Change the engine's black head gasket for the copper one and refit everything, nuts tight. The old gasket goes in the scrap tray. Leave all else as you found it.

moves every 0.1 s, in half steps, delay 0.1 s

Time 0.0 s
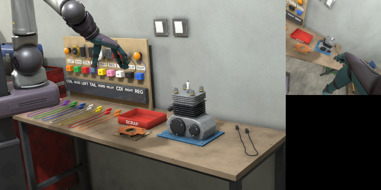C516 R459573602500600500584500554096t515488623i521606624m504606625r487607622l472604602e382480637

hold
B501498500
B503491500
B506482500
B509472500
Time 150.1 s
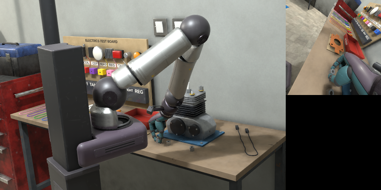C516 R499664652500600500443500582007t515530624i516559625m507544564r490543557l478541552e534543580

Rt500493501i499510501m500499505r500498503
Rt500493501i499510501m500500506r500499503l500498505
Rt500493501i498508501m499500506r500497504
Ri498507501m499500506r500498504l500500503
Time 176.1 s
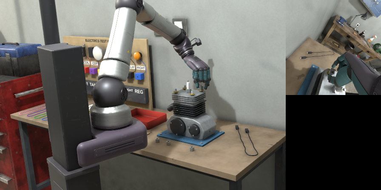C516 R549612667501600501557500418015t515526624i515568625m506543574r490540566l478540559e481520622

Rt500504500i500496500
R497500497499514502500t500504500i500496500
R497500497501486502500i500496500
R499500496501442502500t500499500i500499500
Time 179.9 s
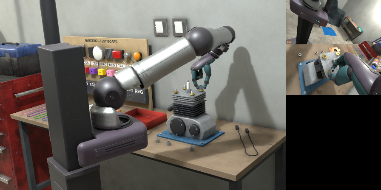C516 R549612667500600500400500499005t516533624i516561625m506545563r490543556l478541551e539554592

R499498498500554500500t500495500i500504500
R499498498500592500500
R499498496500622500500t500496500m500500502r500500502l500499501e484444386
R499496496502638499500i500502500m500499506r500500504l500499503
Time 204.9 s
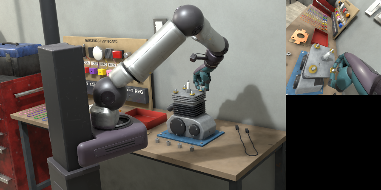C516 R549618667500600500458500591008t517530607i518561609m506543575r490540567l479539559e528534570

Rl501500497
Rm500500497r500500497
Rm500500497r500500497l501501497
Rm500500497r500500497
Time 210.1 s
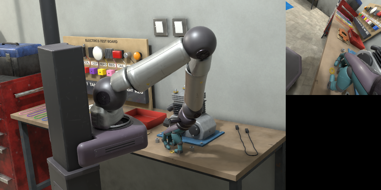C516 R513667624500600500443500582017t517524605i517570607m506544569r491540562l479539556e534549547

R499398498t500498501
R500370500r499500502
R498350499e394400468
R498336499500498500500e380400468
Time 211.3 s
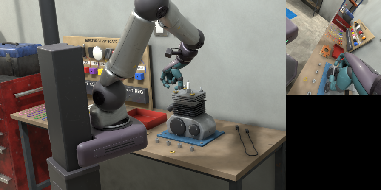C516 R518605637500600500436500576020t517523606i517571608m506544575r490540566l479539560e500517544

R552492658500472500500
R553502660500472500500
R550510658500470500500
R544530642499470498500
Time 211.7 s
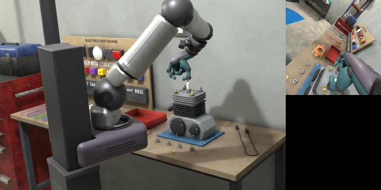C516 R527603662499600500424500566020t517523606i517571608m506544575r490540566l479539560e520526564

R536552619501474498500
R522568577501482498500
R513570540
R503558512
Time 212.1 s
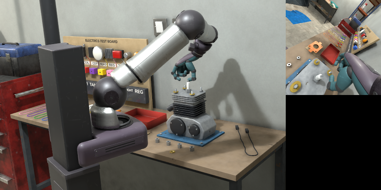C516 R533611680499600499416500555020t517523606i517571608m506544575r490540566l479539560e531539585

R500542500502498499500t500505500i500495500
R498524499
R499512498i500495500
Ri501495500
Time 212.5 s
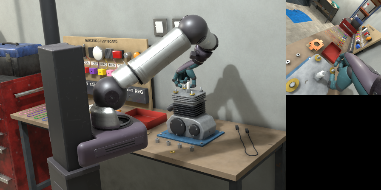C516 R533618681500600500416500554014t517527606i517567608m506544575r490540566l479539560e533543588

Ri501495500
Rt501502500i501495500
Rt500503500i500495500
Rt501504500i499500500
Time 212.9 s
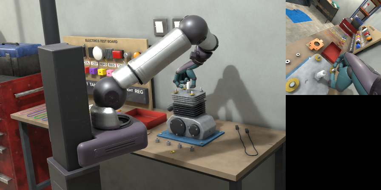C516 R533619681500600500416500554009t517529607i518562608m506544575r490540566l479539560e534543588

Rt500500499i500499499
Rt501502498i501497498m500500498r500501499l500500499
Rt500502498i501495498m500500497r500500497l500500497
Rt500503499m500500497l501500497
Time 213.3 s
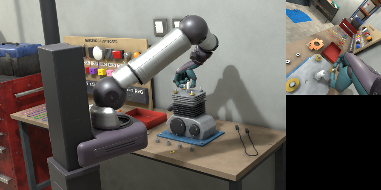C516 R533619681500600500416500554008t518530606i518562608m507544574r490540565l479539559e534543588

Rt499501500i500496499m500500497r500500497
Ri500497499m500500497r500500497l501501498
Rm500500497r500501498
Rl500501499
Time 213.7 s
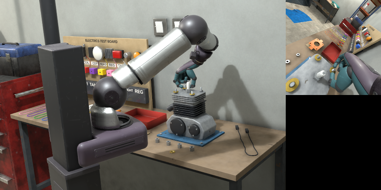C516 R533618681500600500416500554008t518530607i518562608m507544570r490540561l479540556e534543588

Rr500501499
R499494498
R499484498
R499474498
R499464498
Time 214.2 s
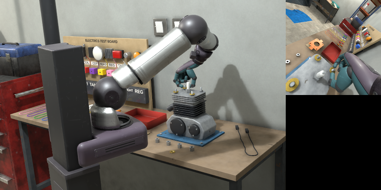C516 R533617681500600500416500554008t517530607i518562608m507544568r490541561l479540555e533543588

R497452495500504500500
R493430487500510500500
R478424464500520500500
R453436425500528500500
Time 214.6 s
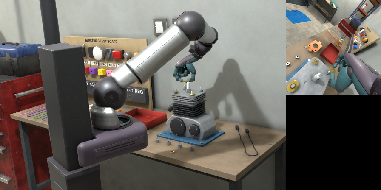C516 R533609681500600500417500556008t517530607i518562608m507544568r490541560l479540555e531540587

R431462388500536500500
R415482365500538500500
R411496358500540500500e386414360
R408504357500540500500e368422369
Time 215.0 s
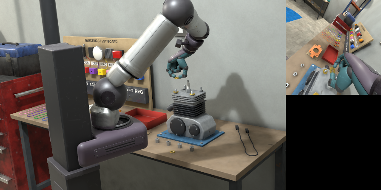C516 R522603664500600501429500570008t517530607i518562608m507544568r490541560l479540555e521526570

R409522361498542501500t500501499i501496499e353430390
R415548367499542502500t500502498i501495498m500500499l500500499e358444409
R426582385499538502500t500503498r500501499
R446616413499526502500i501494497m500501498r500501498l500500498
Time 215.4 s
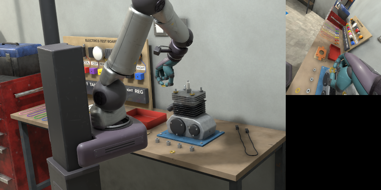C516 R508607643501600501447500585008t518530607i518562608m507544568r490541560l479540555e498514551

R464640443498516501500m500501498l500501498
R482656470r500501498
R491662488500506500500m500500498
R495666495
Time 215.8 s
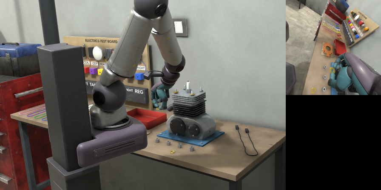C516 R503629634500600500455500590008t518530607i518562608m507545566r490542558l478541553e500516547

R495662497500504500500
R497654497499504498500
R497634497
R497608497
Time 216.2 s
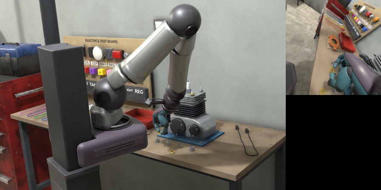C516 R502654634499600500458499591008t518530607i518562608m507545564r490542558l478541553e524532554

R497578497
R498552499
R499530498t500502499i501497499
Rt500501500i500499500
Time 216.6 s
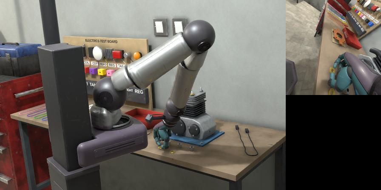C516 R502667634500600500458500591008t518530607i518562608m507545564r490542558l478541553e535545559

R498504499t500498500i500502500
R498500501t499495500i499504500
Rt499491501i498511500m500500502r500499502l500499501
Rt499494500i498510499m500499505r500498504l500499504
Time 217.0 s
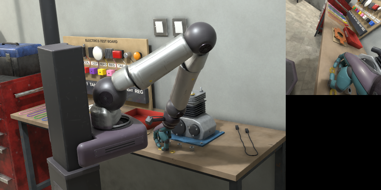C516 R502668633500600500458500591013t517527607i518564608m507545564r490542558l478541553e536547560

Rt500497499i499508499m500499507r500500504
Rm500500506r500500504l500500503
Ri500499500m500500505r500500503
Rl500500502
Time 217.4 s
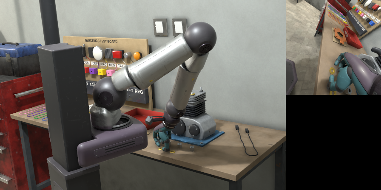C516 R502668634500600500458500591021t517522606i517574607m507544572r490541563l478540557e536547560

Rr500500502
Rr500500502
Rr500499502l501499502
hold
R499498498l501499501
R499482498
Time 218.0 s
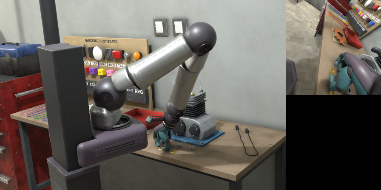C516 R502668634500600500458500591020t517522606i517572607m507544574r490540566l479539560e536547560

R499460498
R498430499500502500500
R498404499
R500376500500504500500
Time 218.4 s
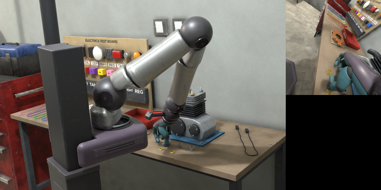C516 R502662634500600500458500591020t517522606i517572607m507544574r490540566l479539560e533542558

R500354500500504500500e374382453
R500338500500506500500
R500334500
R512338507501506502500
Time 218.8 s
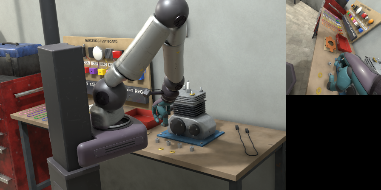C516 R503639634501600500461500592020t517522606i517572607m507544574r490540566l479539560e515524551

R531346517499512502500
R553374529501536502500
R571406541501564502500
R590444553501586502500
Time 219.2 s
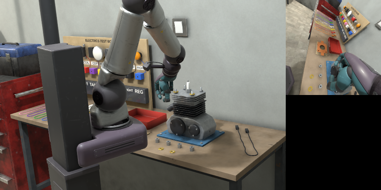C516 R508616637500600500471500596020t517522606i517572607m507544574r490540566l479539560e491512547

R605468559500596500500
R602486558500592500500
R592492552501586498500e479482586
R580498543501576498500e491490575
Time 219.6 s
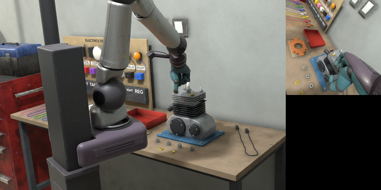C516 R523611645499600499520501598020t517522606i517572607m507544574r490540566l479539560e481506559

R570502539501568498500e500494568
R566506536501560498500e502498572
R554514531501550498500e506500569
R537528521501536498500e510504560
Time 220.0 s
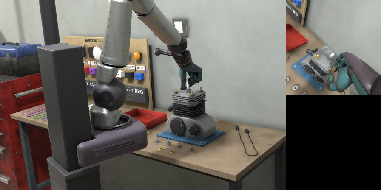C516 R535611652499600500555501584020t517522606i517572607m507544574r490540566l479539560e480504571

R517538510
R504540501500510500500
R499532496t500505500i500495500
R499518496
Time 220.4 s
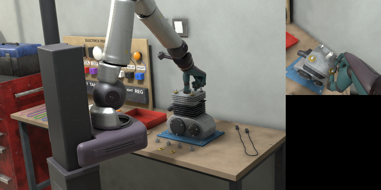C516 R538617654500600500564500577020t517522606i517571607m507544574r490540566l479539560e483505579

Ri500495500
Ri500495500
Rt500501500i500495500
Rt501502500i501495500
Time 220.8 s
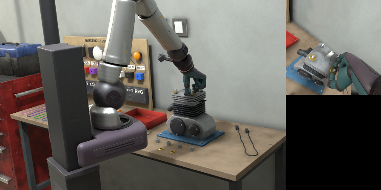C516 R538619654499600500565500576012t517527606i518565608m507543574r490540566l479539560e484506580

Rt501503500i501495500
Rt500504500i500499500
Rt500500499i500499499
Rt500503498i500497498m500500498r500500497l500500498
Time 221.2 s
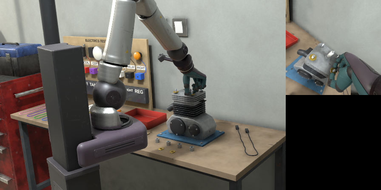C516 R538618654500600500565500576009t518529607i518562608m507544574r490540566l479539560e484506580

Ri501496498m500500497
Ri501495499m500500497r500500497l501500497
Ri501496499m500500497r500500497
R499500498t499501499m500500497l501500498
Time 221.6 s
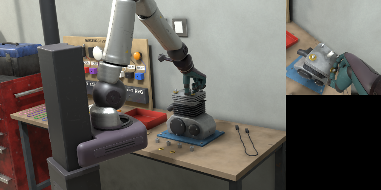C516 R538618654500600500565500576008t518530607i518562608m507544571r490540563l479539557e484506580

Rm500500497r500500497l500500498
Rm500500497r499501498l500501498
hold
R499492498l500501499
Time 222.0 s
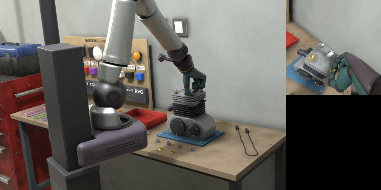C516 R538618654500600500565500576009t518529607i518562608m507544567r490540560l479540554e484506580

R499480496t500503498i500496498r500501499
R499470498499498498500i500495498m500501499l500501499
R499466496499494498500r500501498
R497470488500482500500t500501499i501496498r500501499
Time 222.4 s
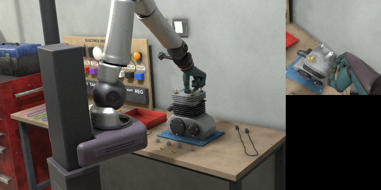C516 R538616654500600500564500577009t518530607i518563608m507544566r490541559l478541554e482505579

R493474481500470500500m500500501
R490478470501458502500r500500501l501499501e521506432
R484482455502450499500m500499502e519508425
R478488440502444501500e515510417
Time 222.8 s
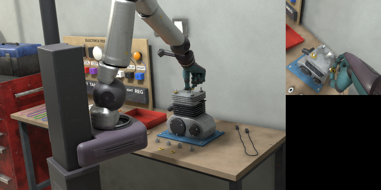C516 R537612651500600499551501586009t518530607i518562608m507544567r490542559l479541554e483505572

R474492426502440499500e511512416
R470496411502430499500e512518406
R464498396502416499500e517528392
R460508387502406499500
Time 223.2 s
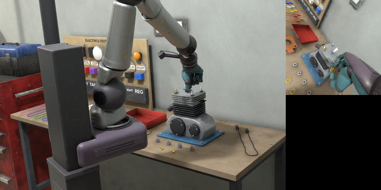C516 R533611640500600499520501598008t518530607i518562608m507544568r490542560l479540554e485507559

R460518387502400499500t499502498m500500499
R464546396500408500500i500495498m500501498r500500499l500500499
R469576407498422501500i501495498l500501499
R477610428498442501500m500501498r500501498
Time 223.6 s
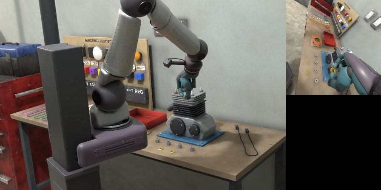C516 R526615623501600501469499595009t518530606i518562608m507544566r490541559l479540554e491514541

R483638451498462501500l500501499
R488656472498476501500
R493666487498484501500
R495662495498488501500
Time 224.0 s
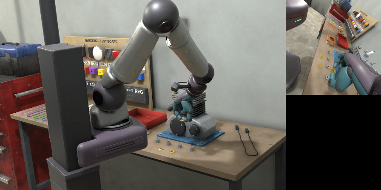C516 R524636615500600500449500586009t517530606i518562608m507545565r490542558l478541553e506526534

R496652499500488500500
R496630499
R496604499499494498500
R498574499
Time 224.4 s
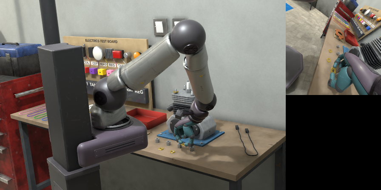C516 R524660614499600500444499583009t517530606i518562608m507545565r490542558l478542552e524542536

R498548499t500502499
R499526498t500501499i500498499
Rt500499500i500501500
Rt500497500i500503500
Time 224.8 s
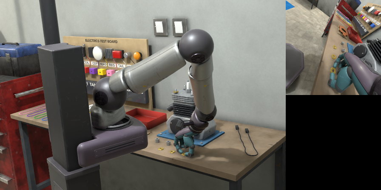C516 R524668614500600500443500582009t518530607i518562608m507545565r490542558l478542552e530549538

R498500501t500495500i500505500
Rt499493501i499510500m500499503r500500502l500500502
Rt499495500i498510500m500499505r500498503l500500503
Ri498508500m500499507r500497504l500498505
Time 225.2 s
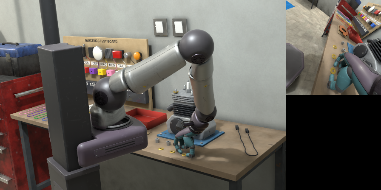C516 R524668614500600500443500582018t517523607i518569608m507544566r490542559l478541553e530550538

Ri498505500m500500506r500499503l500499503
Rr500500502
Ri499501500r500500502l500500502
Ri499500500r500500502
Ri499499500r500500502
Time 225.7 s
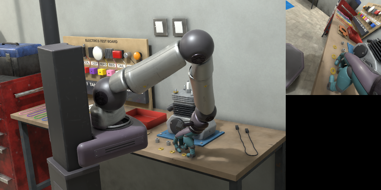C516 R524668614500600500443500582023t517522607i516575607m507544573r490540564l478540558e530550538

Ri500498501m500500501r500500502l501499501
Rr500500502
R498496499i500497501
R499480498
R499456498i500498500
R498426501
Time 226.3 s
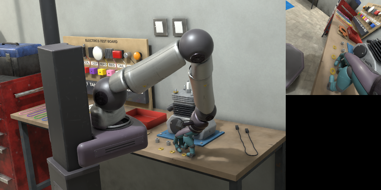C516 R524667614500600500443500582021t517522607i517572608m507544574r490540566l479539560e530549538

R498400501
R498374501
R498354499
R498340499
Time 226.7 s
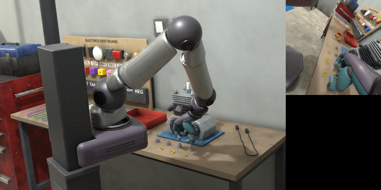C516 R524651615500600500443500582021t517522607i517571608m507544574r490540566l479539560e522539536

R497336503e388408499
R497336519501498502500e396416513
R497346542e418430528
R495372582501496502500
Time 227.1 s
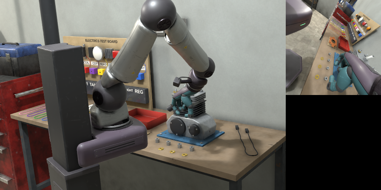C516 R524625616501600500443500582021t517522607i517571608m507544574r490540566l479539560e504524535

R493406616501494502500
R493442645500492500500
R493470659500492500500
R492488666500494500500
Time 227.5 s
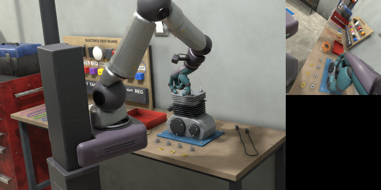C516 R523611633500600499440500580021t517522607i517571608m507544574r490540566l479539560e502518544

R490498664502494499500
R491506653502494499500
R492514633502494499500
R494530588
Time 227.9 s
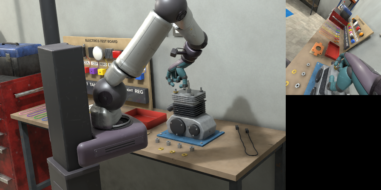C516 R523610659500600499438500578021t517522607i517571608m507544574r490540566l479539560e515522562

R496542549
R498544515
R499534502t501504500i501495500
R499520498
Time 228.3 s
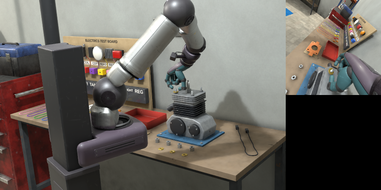C516 R522617668500600500436500577021t517522607i517571608m507544574r490540566l479539560e521526572

R499510498t501504500i501495500
Rt500503500i500495500
Ri500495500
Rt500502500i500495500
